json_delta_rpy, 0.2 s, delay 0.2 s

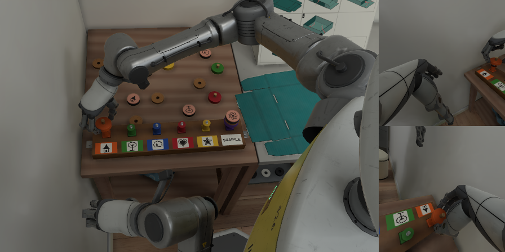R 606 -148 868, 0 0 -100, 30 95 0, 38, tips 14 22 134, 26 76 135, 7 77 135, -11 47 60. L 410 46 926, 19 -29 -94, -86 -51 -2, 104, tips 9 10 133, 25 -112 135, 6 -113 135, -11 -113 131. Base. Camera 202 209 1718, 19 -48 -86, -88 -47 7

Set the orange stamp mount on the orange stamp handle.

{"right": {"position": {"x": 0.5, "y": 0.0, "z": -4.7}, "grip": 0.23}}
